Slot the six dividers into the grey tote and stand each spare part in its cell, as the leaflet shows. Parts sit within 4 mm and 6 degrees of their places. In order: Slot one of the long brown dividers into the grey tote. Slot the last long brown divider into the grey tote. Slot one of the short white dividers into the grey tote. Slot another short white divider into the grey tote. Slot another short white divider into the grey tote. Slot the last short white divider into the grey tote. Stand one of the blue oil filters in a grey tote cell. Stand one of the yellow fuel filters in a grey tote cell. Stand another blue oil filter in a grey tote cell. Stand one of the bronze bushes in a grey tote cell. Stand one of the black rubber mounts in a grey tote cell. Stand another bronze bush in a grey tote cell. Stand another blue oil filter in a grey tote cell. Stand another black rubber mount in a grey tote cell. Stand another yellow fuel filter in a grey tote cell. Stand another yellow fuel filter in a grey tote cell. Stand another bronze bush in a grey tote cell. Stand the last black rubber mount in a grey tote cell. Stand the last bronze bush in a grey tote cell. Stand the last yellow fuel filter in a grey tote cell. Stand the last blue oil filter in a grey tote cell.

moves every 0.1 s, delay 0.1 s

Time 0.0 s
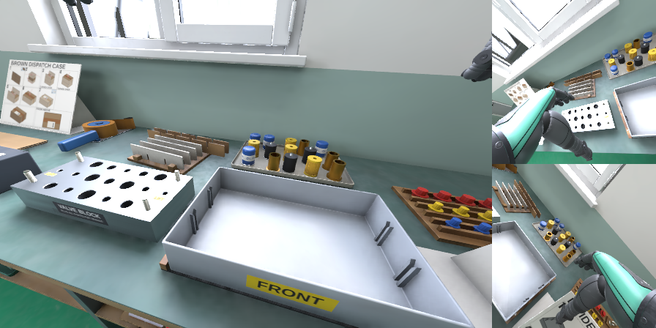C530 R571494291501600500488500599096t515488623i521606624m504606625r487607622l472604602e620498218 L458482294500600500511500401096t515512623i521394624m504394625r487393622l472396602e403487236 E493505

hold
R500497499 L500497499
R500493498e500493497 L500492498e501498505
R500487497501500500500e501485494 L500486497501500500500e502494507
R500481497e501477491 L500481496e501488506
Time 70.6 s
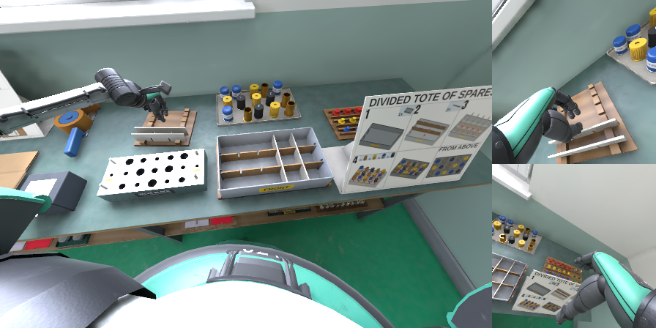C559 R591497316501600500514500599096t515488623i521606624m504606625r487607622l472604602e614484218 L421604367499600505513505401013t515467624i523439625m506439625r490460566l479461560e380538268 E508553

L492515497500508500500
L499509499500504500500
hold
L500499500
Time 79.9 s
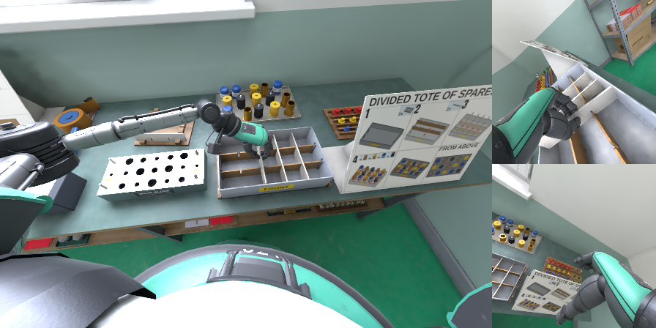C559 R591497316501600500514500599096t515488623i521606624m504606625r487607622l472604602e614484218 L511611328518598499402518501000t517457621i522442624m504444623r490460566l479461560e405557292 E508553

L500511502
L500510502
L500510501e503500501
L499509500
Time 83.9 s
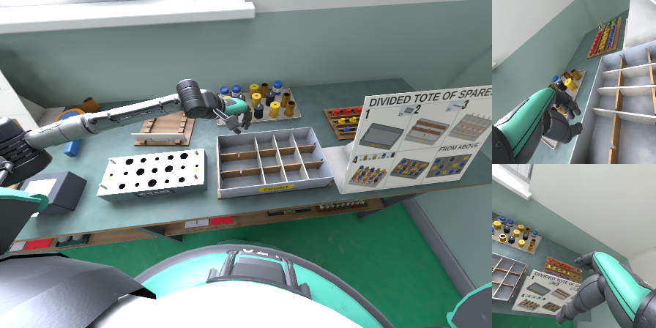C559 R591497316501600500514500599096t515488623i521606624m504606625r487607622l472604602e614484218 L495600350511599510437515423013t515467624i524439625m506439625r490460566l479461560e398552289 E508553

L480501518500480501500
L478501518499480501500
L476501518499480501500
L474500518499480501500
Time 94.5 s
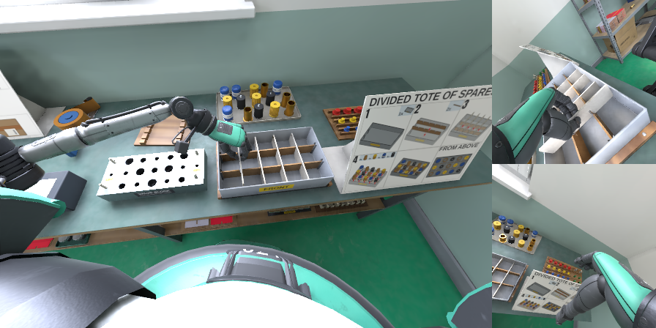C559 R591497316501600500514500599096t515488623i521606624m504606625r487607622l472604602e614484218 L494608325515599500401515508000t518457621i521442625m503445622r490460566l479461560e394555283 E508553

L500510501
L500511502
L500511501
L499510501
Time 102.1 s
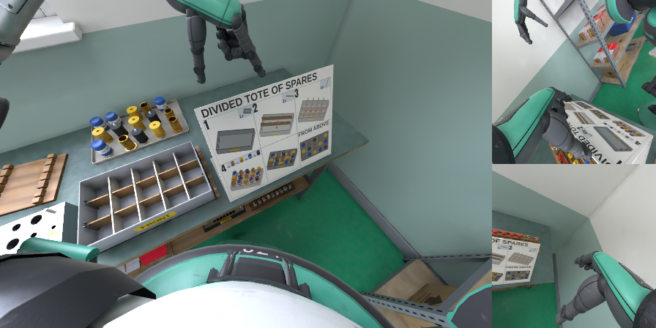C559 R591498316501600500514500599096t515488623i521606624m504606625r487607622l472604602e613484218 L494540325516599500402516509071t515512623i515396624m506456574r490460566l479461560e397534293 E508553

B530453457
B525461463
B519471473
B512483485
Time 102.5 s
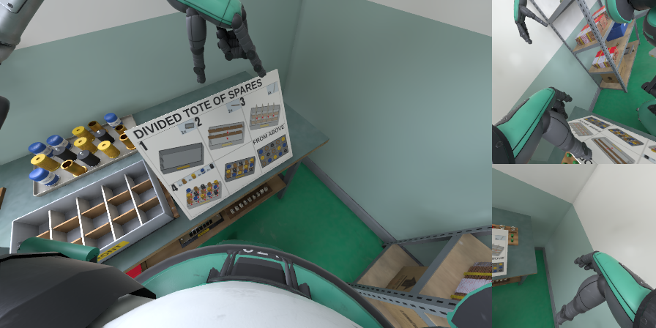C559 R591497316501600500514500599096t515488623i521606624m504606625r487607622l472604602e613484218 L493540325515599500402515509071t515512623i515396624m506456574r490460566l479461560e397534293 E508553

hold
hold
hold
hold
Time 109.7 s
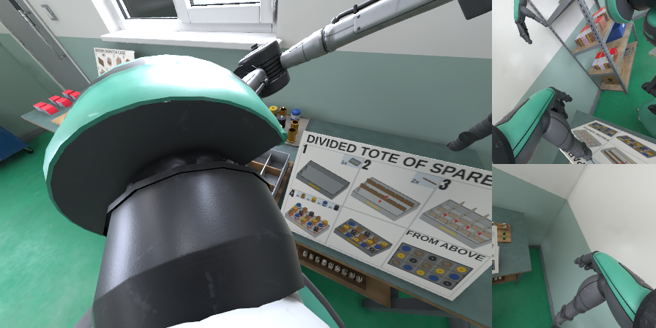C550 R617500189501600499594500534096t515488623i521606624m504606625r487607622l472604602e541486124 L581543280507599486462516591071t515512623i515396624m506456574r490460566l479461560e508537350 E571548

L493506522500492500500t500484501i499511501
L488509535500487500500t500488501i500509500
L485512544500483500500t500492501
L483513548500481500500t500498499i500507499
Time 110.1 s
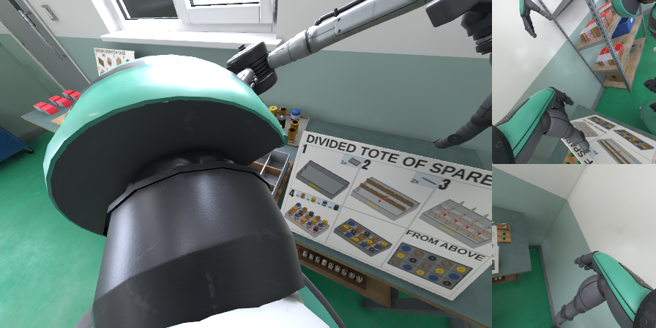C550 R617500189501600499594500534096t515488623i521606624m504606625r487607622l472604602e541486124 L578545288508599487453516587052t515499626i515408626m506456574r490460566l479461560e499537353 E571548

L482513547500481500500t500499498i500509500
L483513546500481500500t500494499i500504500
L483513545500480500500t500499500
L483513544500480501500t500496500i500505500m500500499r500500499l500500499
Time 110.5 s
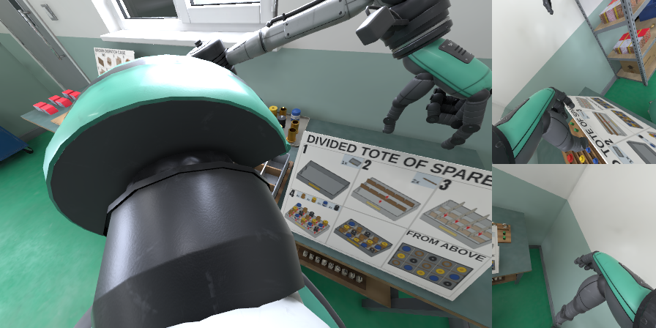C550 R617500189501600499594500534096t515488623i521606624m504606625r487607622l472604602e541486124 L572551307512599489431516571043t515494625i515416626m506456574r490460566l479461560e475533355 E571548

L483512543500481501500t500499500i500502500m499500500r500501500l501500500
L483512543500481500500t500497500m500500501r500501500
L483512542500480500500t500497500m500500501e463484484
L483512541500480500500t500496500i500506500m500500499r500499499
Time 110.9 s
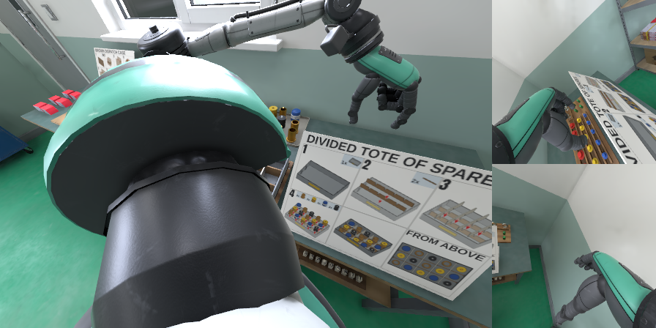C550 R617500189501600499594500534096t515488623i521606624m504606625r487607622l472604602e541486124 L565556326514599492414516549039t515491625i515418626m506456574r490460566l479461559e456524350 E571548

L483511541500481500500t500500499i500500499m500500499r500499500
L483512541501481500500t500497500i500503500
L483512540501481500500t501500500i500497500m500500501
L482512540500480500500t501500500
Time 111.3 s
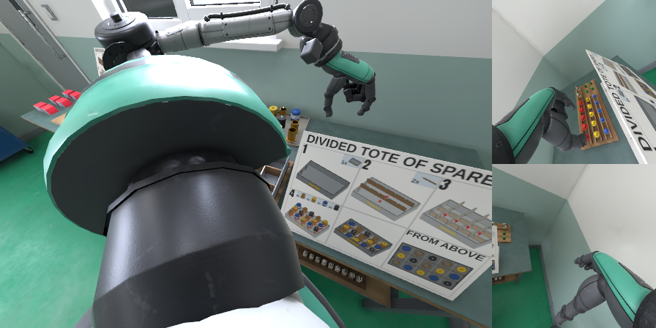C550 R617500189501600499594500534096t515488623i521606624m504606625r487607622l472604602e541486124 L559560341516599496405516527035t515489624i515420625m506456574r490460566l479461559e444519343 E571548

L482511540500480500500t500501500
L482511539501480500500i500499500
L482511539501481500500
L481511539500481500500
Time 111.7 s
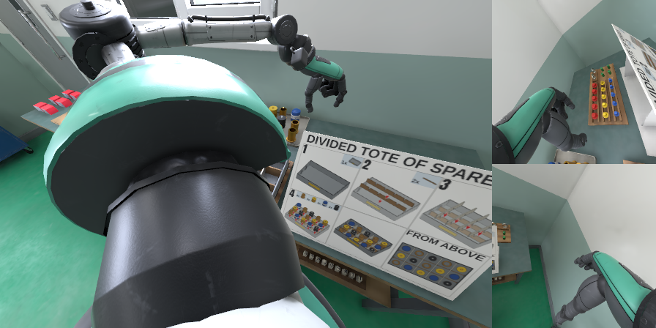C550 R617500189501600499594500534096t515488623i521606624m504606625r487607622l472604602e541486124 L551566359516599501401516496036t515489624i515418625m506456575r490460566l479461560e438514338 E571548

L481511539500481500500
L481511539501480500500
L481511538501480500500
L481511538501480500500
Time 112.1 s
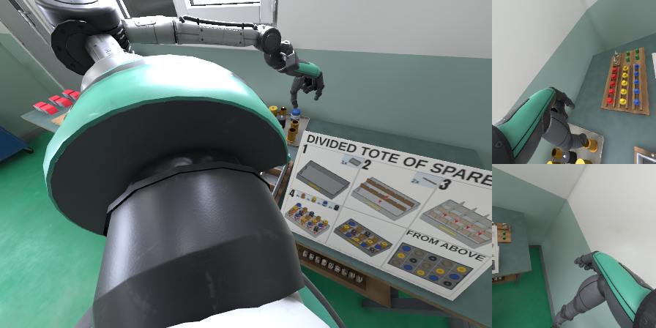C550 R617500189501600499594500534096t515488623i521606624m504606625r487607622l472604602e541486124 L543570375516599505406516470036t515489624i515418625m506456575r490460566l479461560e436509335 E571548

L481511539501481500500
L480511539500481500500
L480511539500480500500
L479511539501480500500
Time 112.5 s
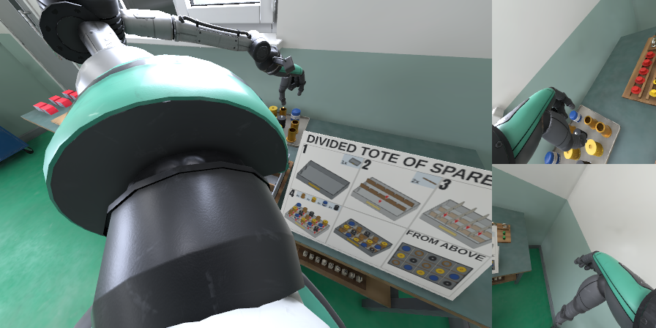C550 R617500189501600499594500534096t515488623i521606624m504606625r487607622l472604602e541486124 L536575389514599509416516448036t515489624i515418625m506456575r490460566l479461560e438505335 E571548

L479511538501480500500
L478511538501480500500e505509508
L478512539501480500500
L478512540501480500500
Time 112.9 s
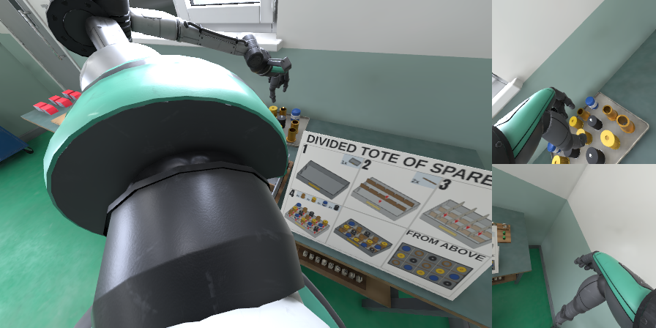C550 R617500189501600499594500534096t515488623i521606624m504606625r487607622l472604602e541486124 L526580407511599513436516425036t515489624i515418625m506456575r490460566l479461560e440505337 E571548

L477512540500480500500
L477512540501480500500
L476512540501480500500
L476512540501480500500
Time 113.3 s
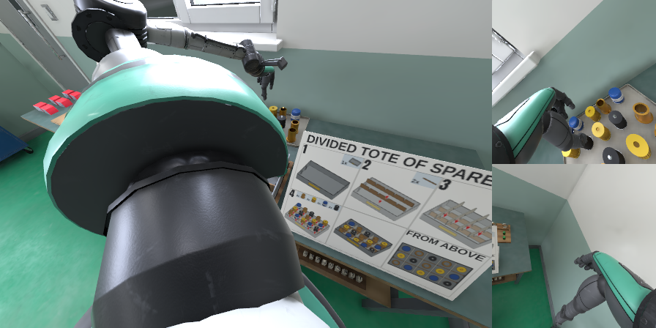C550 R617500189501600499594500534096t515488623i521606624m504606625r487607622l472604602e541486124 L516585423507599515460517410036t515489624i515418625m506456575r490460566l479461560e444510341 E571548

L475512541500480500500
L475513542500481501500
L474513542501481501500
L473514542501480500500
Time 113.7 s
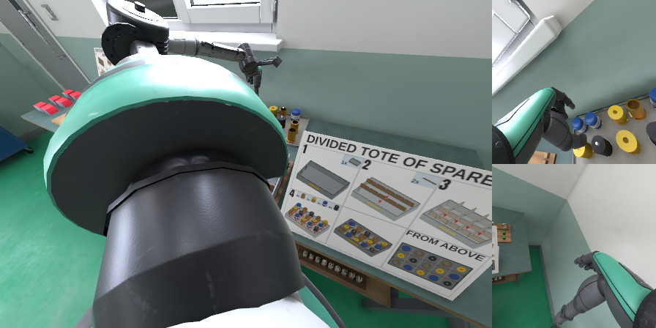C550 R617500189501600499594500534096t515488623i521606624m504606625r487607622l472604602e541486124 L506590440503599516485516402036t515489624i515418625m506456575r490460566l479461560e449517346 E571548

L474514541501481500500
L481516530501485500500
L489517517501489501500
L495512507501494501500
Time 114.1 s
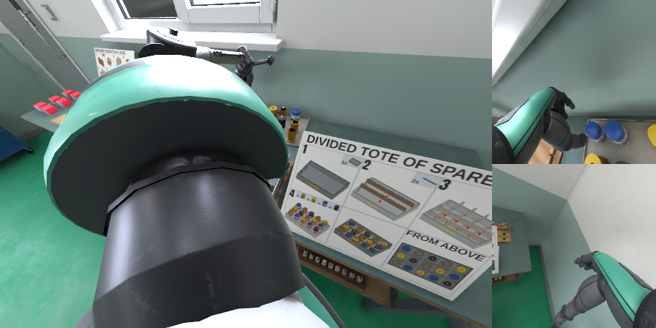C550 R617500189501600499594500534096t515488623i521606624m504606625r487607622l472604602e541486123 L496596456499599517510517402036t515489624i515418625m506456575r490460566l479461560e459528351 E571548

hold
hold
L501500499500500500500
L501501500
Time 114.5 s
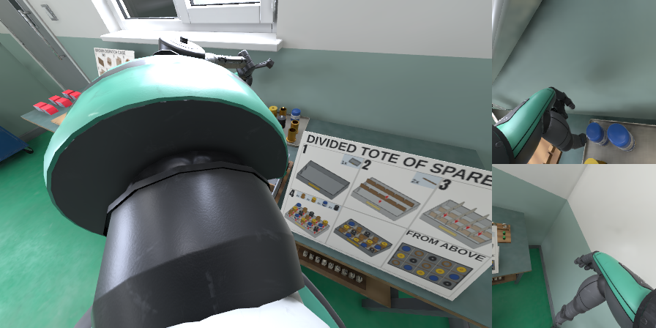C550 R617500189501600499594500534096t515488623i521606624m504606625r487607622l472604602e541486124 L494600458497598517515518403036t515489624i515418625m506456575r490460566l479461560e461531352 E571548

L502508499
L502516497
L501523496
L501525495
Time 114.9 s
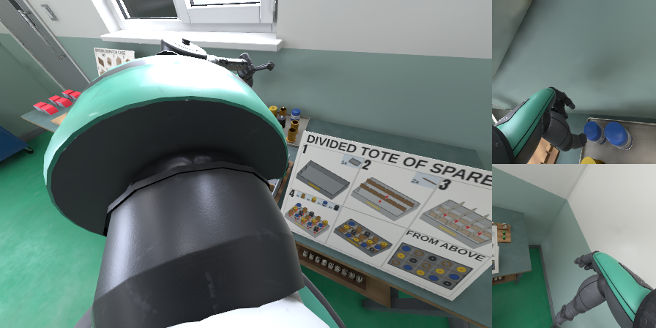C550 R617500189501600499594500534096t515488623i521606624m504606625r487607622l472604602e541486124 L495603457497598517515518403036t515489624i515418625m506456575r490460566l479461560e462532353 E571548

L502524496
L501522498
L501520499
L500517500
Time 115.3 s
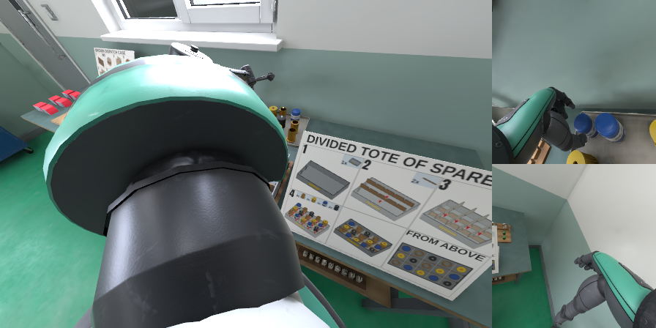C550 R617500189501600499594500534096t515488623i521606624m504606625r487607622l472604602e541486124 L495613456497598517515517403036t515489624i515418625m506456575r490460566l479461560e464535353 E571548

L500510500
hold
hold
hold
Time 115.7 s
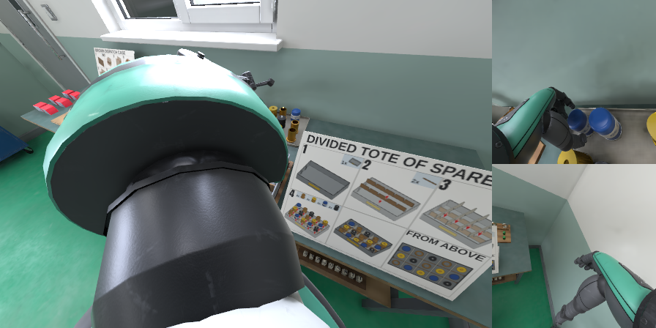C550 R617500189501600499594500534096t515488623i521606624m504606625r487607622l472604602e541486124 L495617455497598517515517403036t515489624i515418625m506456575r490460566l479461560e466538353 E571548

Lt500495500i500505500
hold
Lt500495500i500505500
Lt500496500i500505500
Lt500496500i500505500
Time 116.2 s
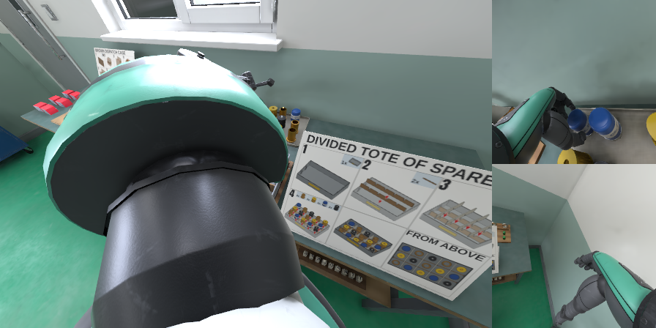C550 R617500189501600499594500534096t515488623i521606624m504606625r487607622l472604602e541486124 L495617455497598517515517403029t515484624i515423626m506456575r490460566l479461560e466538353 E571548

Lt500496500i500502500
Lt500496500i500499500
Lt500498500i500504500
Lt500495499i501509499m500500498r500500498l500500499
Lt500491498i501514497m500500497r500500497l500500497
L500494500t500489498m500500497
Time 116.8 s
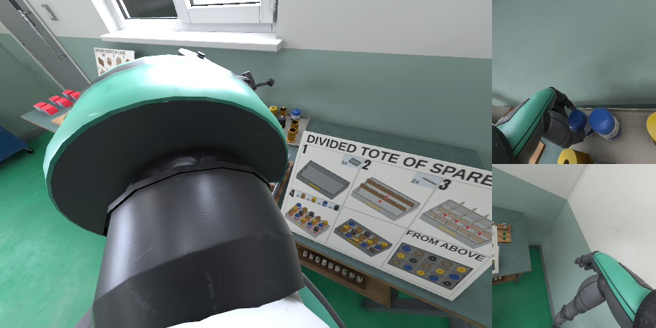C550 R617500189501600499594500534096t515488623i521606624m504606625r487607622l472604602e541486124 L495617455497598517515517403024t515481625i515427626m506457573r490460565l479461559e466538353 E571548

L500482500t501487498i501512498m500500497r500500497l501500497
L499467498500501500500m500500497r500500497l501500498
L498455495500502500500m500500497l500500498
L493455488500507500500m500500497r500500497l500500498
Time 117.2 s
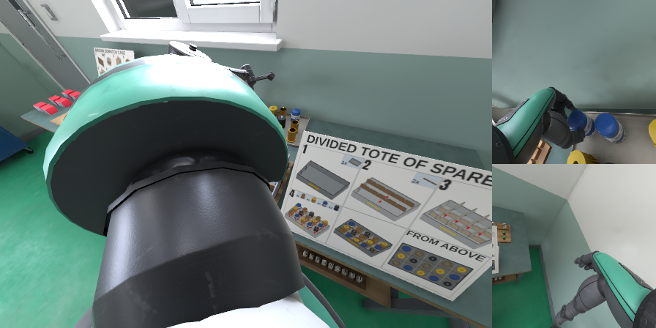C550 R617500189501600499594500534096t515488623i521606624m504606625r487607622l472604602e541486123 L495609455497598517515518403024t515481624i515428625m506456570r491460561l479461555e463534353 E571548

L488464479499513500500
L483478469499518500500m500500497r500500497l500499498e464460480
L481489464499520500500
L479496461499520499500m500500497r499499498l500499498
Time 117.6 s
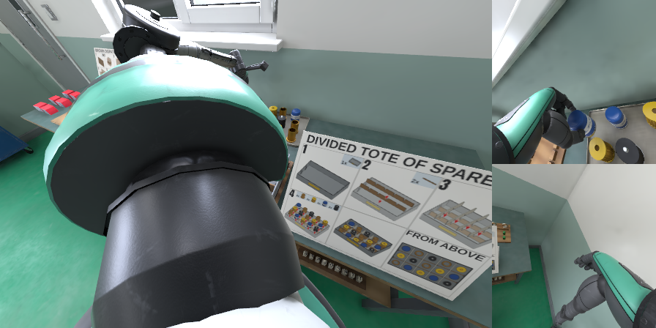C550 R617500189501600499594500534096t515488623i521606624m504606625r487607622l472604602e541486124 L491596446500598518496518402024t515481625i515428626m506456566r491460558l479460553e451519348 E571548

L479499460499519499500
L479499459499519499500
L479500459499520500500m500499499r500499499l500499499
L478499458499520500500
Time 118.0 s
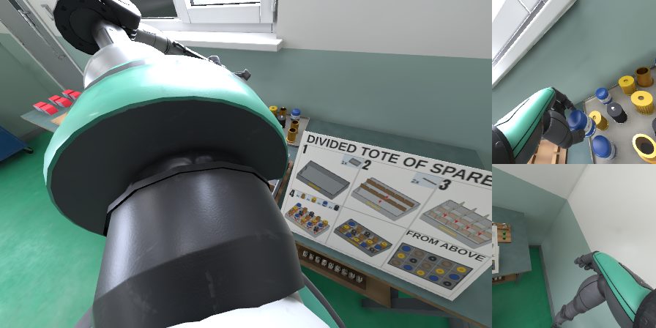C550 R617500189501600499594500534096t515488623i521606624m504606625r487607622l472604602e541486124 L482595431505598517470518406024t515481625i515428626m506456564r490459557l479459552e441507337 E571548

L479499457499520500500
L479498455499520499500m500499499r500498499
L477499453499520499500
L474499452499520500500
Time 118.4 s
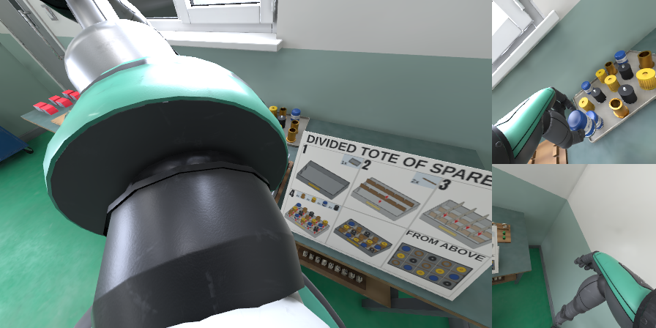C550 R617500189501600499594500534096t515488623i521606624m504606625r487607622l472604602e541486124 L474594413509598515445518418024t515481625i515428626m506455563r490457556l478458551e443492331 E571548

L472499450499519500500
L472500450498518500500
L474503450498517500500
L479509459499514500500
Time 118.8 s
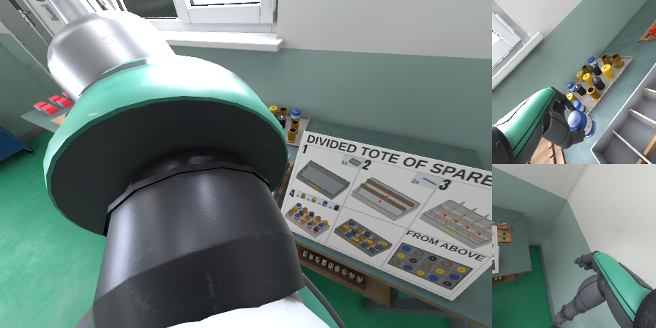C550 R617500189501600499594500534096t515488623i521606624m504606625r487607622l472604602e541486124 L463594394513598512426518435024t515481625i515428626m506455562r490457556l478458551e442485324 E571548

L487517475499510499500
L494517489499506499500
L498510497499503500500
hold
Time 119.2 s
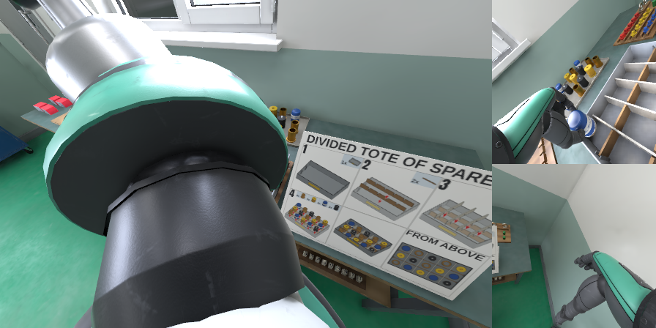C550 R617500189501600499594500534096t515488623i521606624m504606625r487607622l472604602e541486124 L459600384515598510419518444024t515481625i515428626m506455562r490457556l478458551e439487323 E571548

hold
hold
L499509498
L498520497
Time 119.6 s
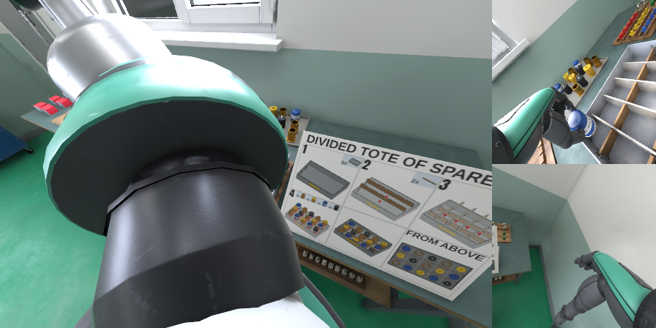C550 R617500189501600499594500534096t515488623i521606624m504606625r487607622l472604602e541486124 L458600384514598510419517445024t515481625i515428626m506455562r490457556l478458551e439488323 E571548

L498529497
L498530498
L499525499
L500519499
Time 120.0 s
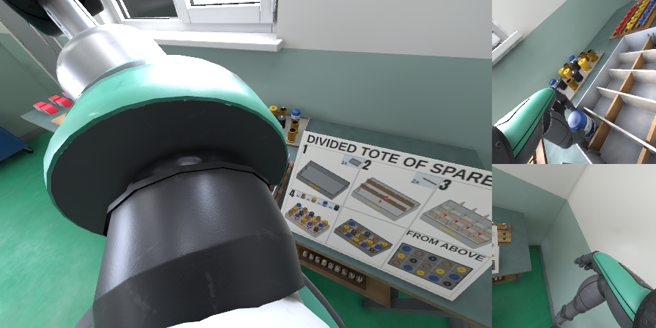C550 R617500189501600499594500534096t515488623i521606624m504606625r487607622l472604602e541486123 L458611383515598509419518445024t515481625i515428626m506455562r490457556l478458551e436495326 E571548

L500512499
L500509499
hold
hold
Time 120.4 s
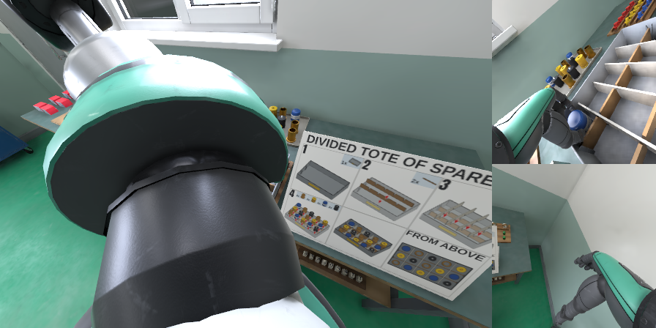C550 R617500189501600499594500534096t515488623i521606624m504606625r487607622l472604602e541486124 L458616383515598510419518445024t515480624i515428626m506455562r490457556l478458551e435500329 E571548

L500501500
hold
L500500500
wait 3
Lt500490498i501510498
Lt500496499i500504499
Lt500501500i500499500
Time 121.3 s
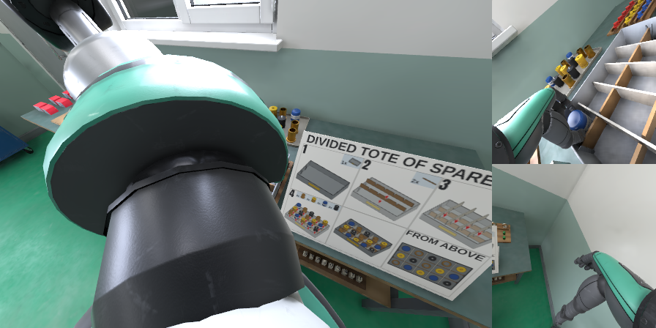C550 R617500189501600499594500534096t515488623i521606624m504606625r487607622l472604602e541486124 L458616383514598510419517445024t515480624i515427626m506455562r490457556l478458551e435500329 E571548

Lt500501500i500499500
L500500501t500502500i500498500
Lt500503500i500498500
Lt500504500i500496500
Lt500505500i500495500
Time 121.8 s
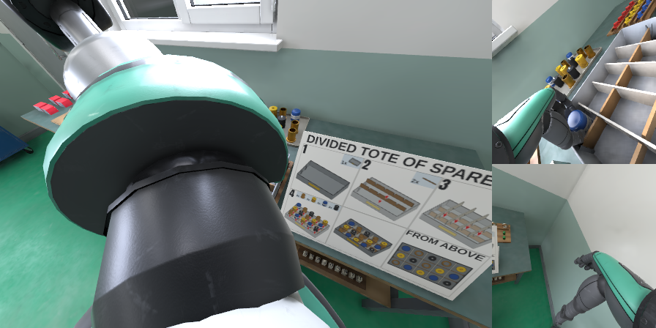C550 R617500189501600499594500534096t515488623i521606624m504606625r487607622l472604602e541486124 L458616383514598510419517445027t515482624i515426626m506455562r490457556l478458551e435500329 E571548

Lt501506500i500494500
Li500494500
Lt501507500i500493500
Li499493500
L500500500t501508501i499492500
L500492500
L501481501t501509501i498491500
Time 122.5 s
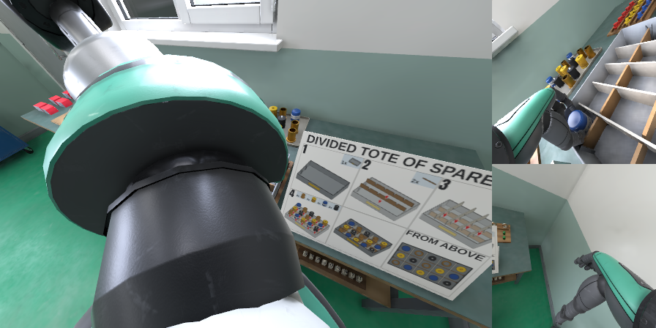C550 R617500189501600499594500534096t515488623i521606624m504606625r487607622l472604602e541486124 L458616383515598510419518445028t515483624i516425625m506455562r490457556l478458551e435500329 E571548

L504467507499499501500
L510458516499499501500t500501500
L518465529498499502500t500495500i500501500m500501504r500501502l500501501
L525479541498499503500i501505500m500501506r500502506l501502505
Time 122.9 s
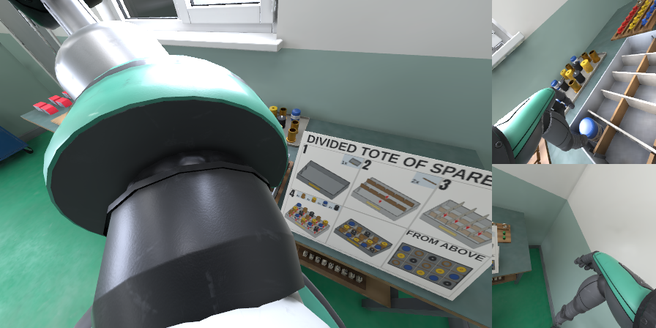C550 R617500189501600499594500534096t515488623i521606624m504606625r487607622l472604602e541486124 L459605386513599509419516444040t516491625i514416625m506455562r490457556l478458551e439491326 E571548

L528492548497498503500t500495500i501505500r500502504l500501504
L529497551498498503500m500500506r500503504l500501503
L529498551498498504500i500502500m500500505r500502504l500500502
L530497550498498504500m500501505
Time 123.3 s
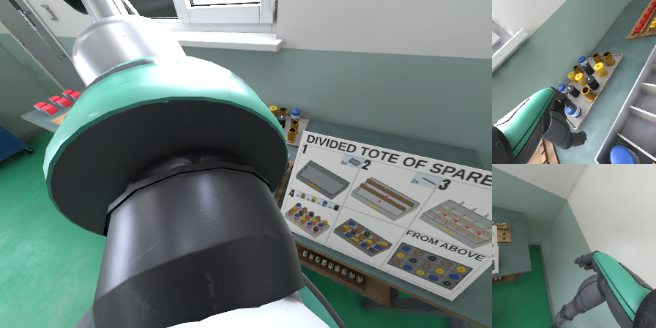C550 R617500189501600499594500534096t515488623i521606624m504606625r487607622l472604602e541486123 L470599404509599506419511442031t516485625i515421625m506456569r490459561l478460555e449491334 E571548

L530496550498497504500
L530497551499497503500r500500502l500500502
L530500551499498503500
L529504548499499503500r500499501
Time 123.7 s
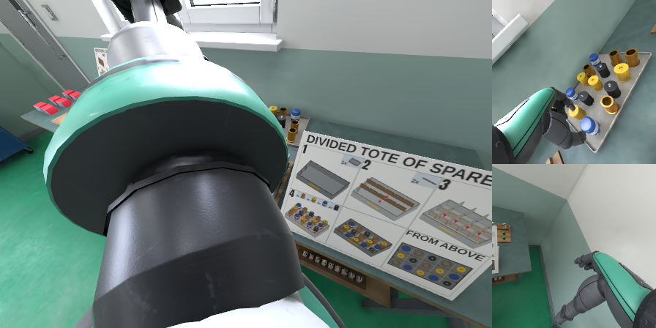C550 R617500189501600499594500534096t515488623i521606624m504606625r487607622l472604602e541486124 L482598424504600502421504439030t515484625i515422625m506457574r490461564l478460557e462499345 E571548

L521511535499498503500r500499501l501501502
L511517520
L503514508
L500506502501500500500
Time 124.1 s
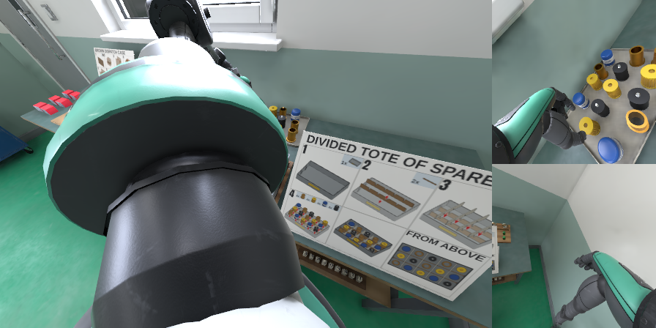C550 R617500189501600499594500534096t515488623i521606624m504606625r487607622l472604602e541486123 L490602438500600499422499437030t515484625i515422625m506457574r490460566l479461559e469514352 E571548

hold
L500500500
hold
Lt499501500i500499500
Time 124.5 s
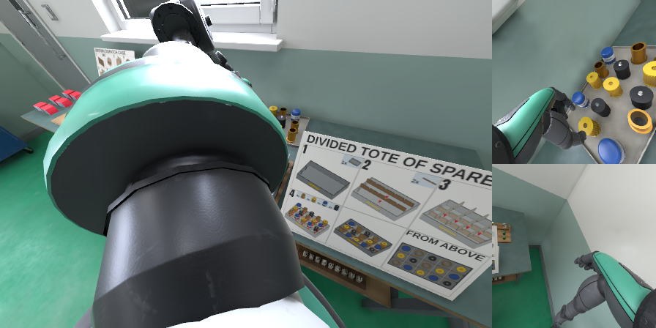C550 R617500189501600499594500534096t515488623i521606624m504606625r487607622l472604602e541486124 L490604439500600500422500437030t515484625i515422625m506457574r490460566l479461560e469516353 E571548

L498506501t499503500i500497500
L496515501
L496521500
L498522500i500499500
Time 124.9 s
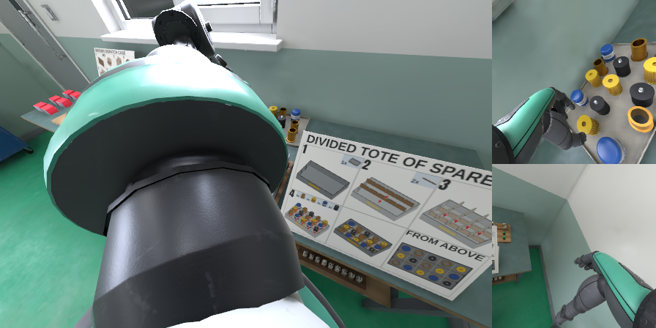C550 R617500189501600499594500534096t515488623i521606624m504606625r487607622l472604602e541486124 L489608439500600500422500437033t515487625i515420625m506457574r490460566l479461560e468518353 E571548

L499521500
L500519500
L500512500
hold
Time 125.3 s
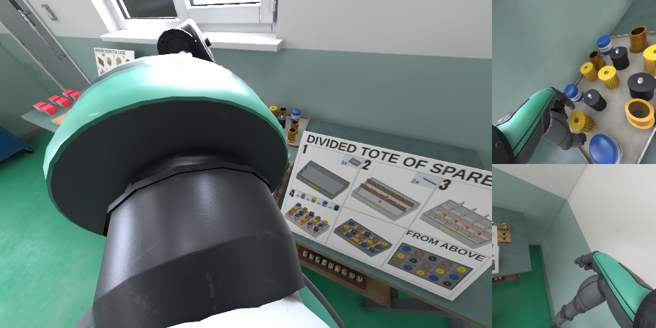C550 R617500189501600499594500534096t515488623i521606624m504606625r487607622l472604602e541486124 L489616439500600500422500437034t515487625i515419625m506457574r490460566l479461560e466526353 E571548

hold
hold
Lt500496500i500505500
Lt500495500
Li500505500
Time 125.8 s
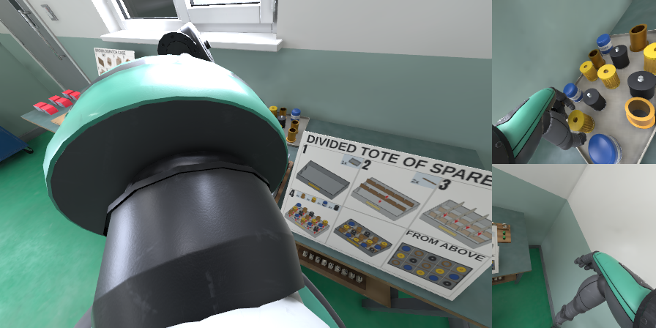C550 R617500189501600499594500534096t515488623i521606624m504606625r487607622l472604602e541486124 L488616439500600500422500437033t515487625i515420625m506457574r490460566l479461560e466527353 E571548

Lt500495500i500505500
Lt500495500i500505500
Lt500495500i500505500
Lt500494500i500506500
